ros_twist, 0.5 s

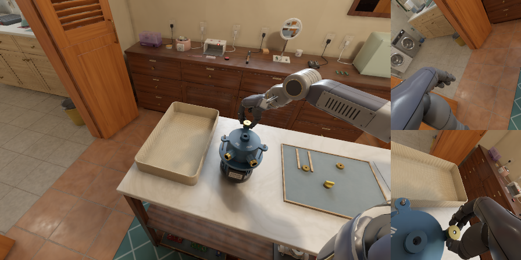R 533 -291 206, 0 -1 -100, 92 40 -1, 19, tips 14 29 125, 24 63 126, 6 63 125, -10 41 58, -21 40 52. L 377 441 307, 0 0 -100, -94 -35 -1, 96, tips 15 12 123, 21 -106 124, 4 -106 125, -13 -107 122, -28 -104 102. Base. Head -12 45. Camera 95 -1 645, 70 -15 -70, -21 -98 1

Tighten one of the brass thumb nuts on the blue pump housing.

right_twist: {linear: {x: 0.001, y: 0.001, z: 0.000}, angular: {x: 0.00, y: -0.01, z: -1.51}}
right_gripper: {position: 0.004}
right_thumb: {thumb_x: 0.000, thumb_y: 0.000, thumb_z: 0.000}
right_index: {index_x: 0.000, index_y: 0.000, index_z: 0.000}
right_middle: {middle_x: 0.000, middle_y: 0.000, middle_z: 0.000}
right_ring: {ring_x: -0.002, ring_y: 0.002, ring_z: -0.001}
right_little: {little_x: -0.001, little_y: 0.003, little_z: -0.003}
left_twist: {linear: {x: 0.001, y: 0.000, z: 0.000}, angular: {x: 0.00, y: 0.00, z: 0.00}}
left_gripper: {position: 0.096}
left_thumb: {thumb_x: 0.000, thumb_y: 0.000, thumb_z: 0.000}
left_index: {index_x: 0.000, index_y: 0.000, index_z: 0.000}
left_middle: {middle_x: 0.000, middle_y: 0.000, middle_z: 0.000}
left_ring: {ring_x: 0.000, ring_y: 0.000, ring_z: 0.000}
left_little: {little_x: 0.000, little_y: 0.000, little_z: 0.000}
cmd_vel: {linear: {x: 0.000, y: 0.000}, angular: {z: 0.000}}
head: {pan: 0.00, tilt: 0.00}
